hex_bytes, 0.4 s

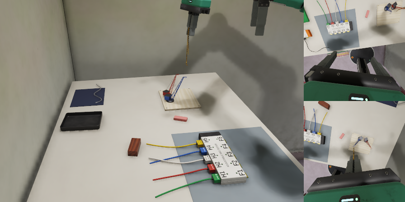R 138 226 1014, -13 99 -4, -51 -3 86, 3. L 291 161 779, 0 100 0, 21 0 98, 110. Base. Camera 528, -1 45 89, 100 2 0

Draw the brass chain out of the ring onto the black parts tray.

800800800800800800F20800800800800800800000800800800
